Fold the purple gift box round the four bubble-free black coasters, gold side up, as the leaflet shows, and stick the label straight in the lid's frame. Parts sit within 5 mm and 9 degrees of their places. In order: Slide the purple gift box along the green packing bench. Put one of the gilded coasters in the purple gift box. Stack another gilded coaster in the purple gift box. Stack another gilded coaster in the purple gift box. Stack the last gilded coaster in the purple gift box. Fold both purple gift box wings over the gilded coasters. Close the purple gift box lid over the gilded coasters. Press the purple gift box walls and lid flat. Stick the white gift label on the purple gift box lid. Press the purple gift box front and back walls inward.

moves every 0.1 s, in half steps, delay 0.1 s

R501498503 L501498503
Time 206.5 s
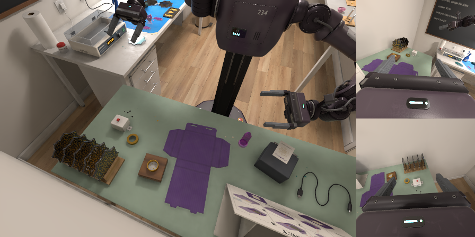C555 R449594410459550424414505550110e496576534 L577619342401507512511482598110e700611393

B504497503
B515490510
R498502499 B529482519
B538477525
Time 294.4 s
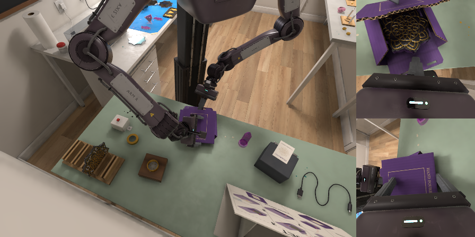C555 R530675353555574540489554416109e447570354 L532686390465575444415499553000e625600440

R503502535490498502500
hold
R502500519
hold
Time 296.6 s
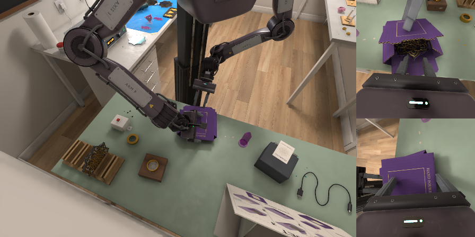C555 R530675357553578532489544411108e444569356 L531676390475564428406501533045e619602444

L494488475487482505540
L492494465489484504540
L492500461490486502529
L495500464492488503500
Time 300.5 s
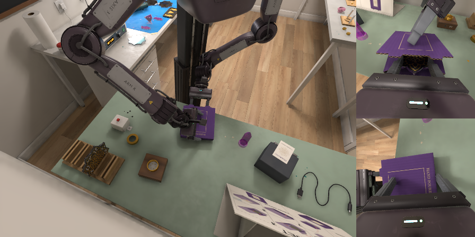C555 R531675359553580529488541410109e443568357 L530678379487552415401500515066e603606446

R499500520
hold
hold
hold
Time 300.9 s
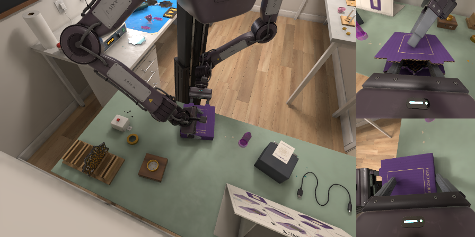C555 R531675360553580528489540409109e442567358 L530678379487552415401500515066e603606446

hold
R499500502506500501500 L503508504
R498500495509500500500 L503504504
R497500492 L503498504
R498500495504500500500 L503492504e506496492
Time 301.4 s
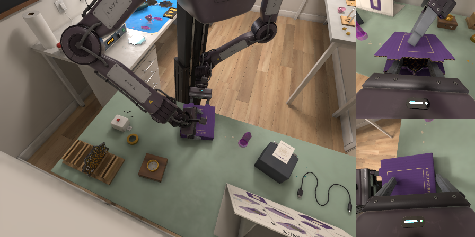C555 R531675360553579531489543410108e443568357 L530678379487552416401500515066e603606445

L503484504
L503482508
R502498505497500501500 L505486522503502499500
R502500505495500502500 L504492538505506498460
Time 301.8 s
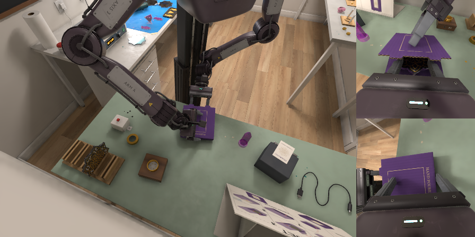C555 R530675358553578532489544411108e443568357 L530675379487553416401500515066e605606445

R500502504493500501500 L502500547508514497460
R500504504491500500500 L499506548513520495460
R502504505488500501500 L497512539516524494500
R502504505488500503500 L494516526519526493500
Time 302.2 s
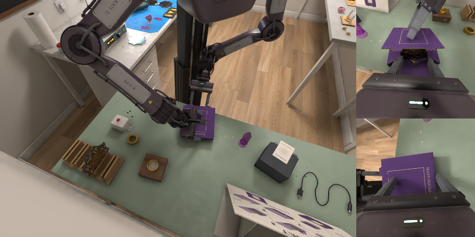C555 R530675359553580528488540409108e442567357 L530675388481559422403501525066e612604446

R500504504490500502500 L494520517516524494460
R498504504493500501500 L495524511513522495460
R500504504493500501500 L497532505513520495472
R500504504493500501500 L498538499513516495500
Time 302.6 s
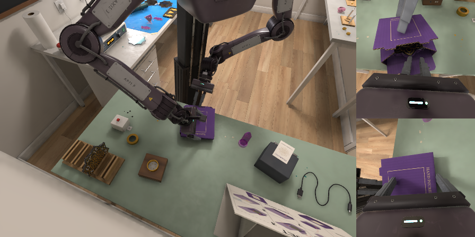C555 R530676359552582523488533406108e441567358 L529679392470569434409501542013e619602443

R500502504495498502500 L498534499511514496500
L500526500507512499500
R501500503497500501500 L502514501
hold
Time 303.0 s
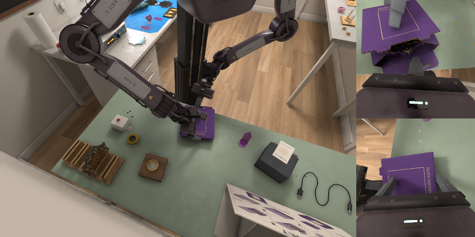C555 R530677359551584520488530405108e441567359 L528686392465574443415500552000e621601440

L504512502502500496500
hold
hold
R500500509497500501500
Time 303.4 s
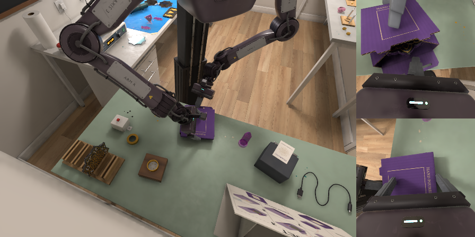C555 R530677359551584519488529405108e441567359 L528686392465575444415500553000e621601440

R500502518494500499500 L503512499
R500502522494500499500
R499502524495500502500
R499502524 L502514496
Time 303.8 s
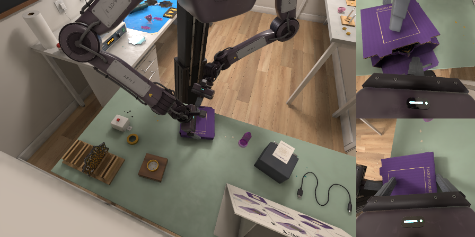C555 R530677361552584516488525404109e440567360 L528686392465575444415499553000e621601440

R499502524497500501500
R499504521495498502500
R498506519493498501500
R498508517493500501500
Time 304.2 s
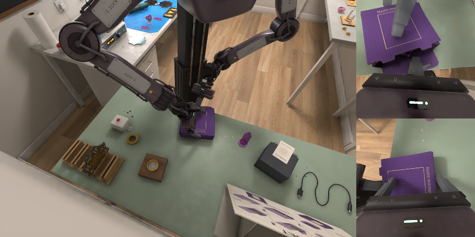C555 R531677363551585511488520403109e440567361 L528686392465575444415499553000e621601440

R499508515494500504500
R497512510496500503500
R497514507497500501500
R498512508
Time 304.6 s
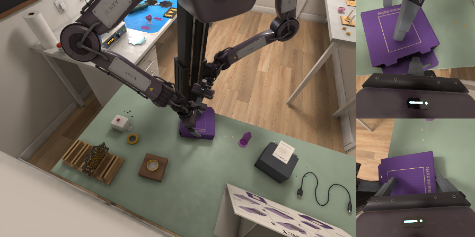C555 R531679364550586504488512402109e439568362 L528686392465575444415499553000e621601440

R498510508
hold
hold
R497508505 L503504499
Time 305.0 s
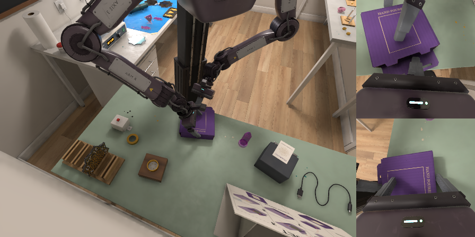C555 R531679364550586504488512402109e440568362 L528686392465575444415499553000e621601440

R497508501 L504496502
L506490510
R496506498 L508488520
L515494534
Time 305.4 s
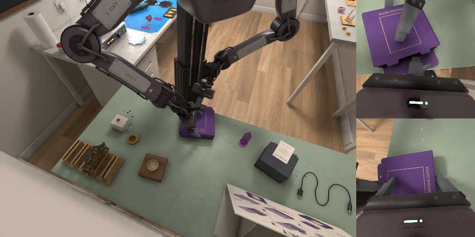C555 R531679363551586506488514402109e440568362 L528685392465575444415500553000e622601440

L519498544
L520500545
L518502542
L514502531
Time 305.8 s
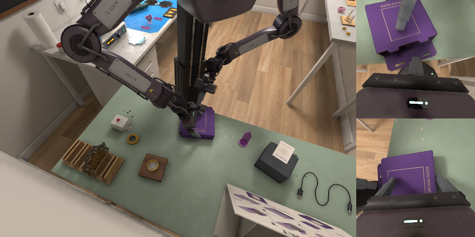C555 R531679363551586506488514402109e440568362 L532684401465575444415500553000e626600444

L510502520
L506500510
hold
hold
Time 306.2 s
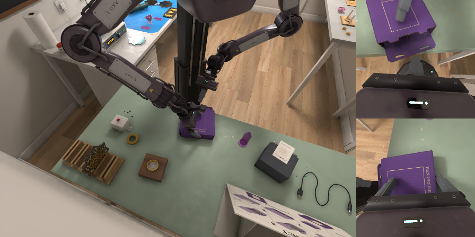C555 R531679363550586506488514402109e440568362 L534685405465575444415500553000e627599446

hold
hold
L499518502
L500534500
L499534497
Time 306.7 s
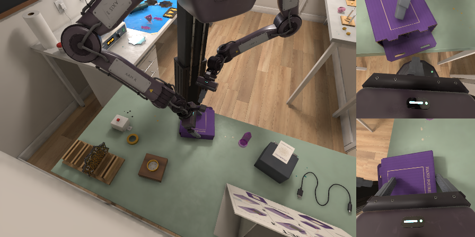C555 R531679363550586506488514402109e440568362 L534687405466575444415500552000e626599446

L498526495
L499512488
L496496485
L495482487
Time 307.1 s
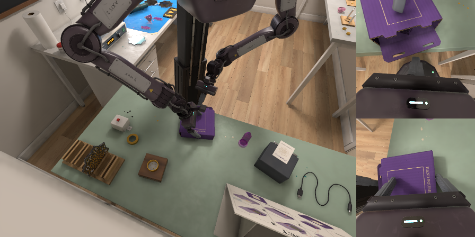C555 R531679363551586506488514402109e440568362 L534692403466575444415500552000e623601445

L495474491
L495468491e511494486
L493466483e510494483
L491470478
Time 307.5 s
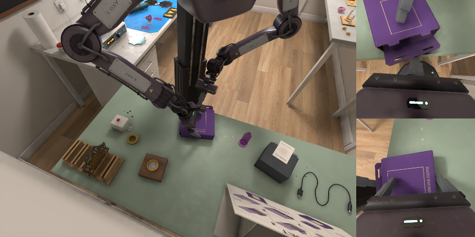C555 R530679363550586506488514402109e440568362 L533687401466576445415500553000e625600443

L490472475
L489476472
L488482470
L489490472
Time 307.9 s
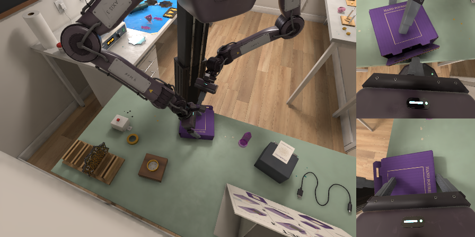C555 R530679363550586506488514402109e440568362 L532682397466576445415500552000e626599441

L490494475
L491498478
L493498481
L495498482
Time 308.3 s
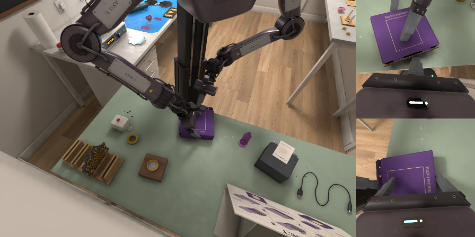C555 R530679363550586506488514402109e440568362 L531681392466576444415500552000e626599439

L496498480
hold
L498498486
L499496502
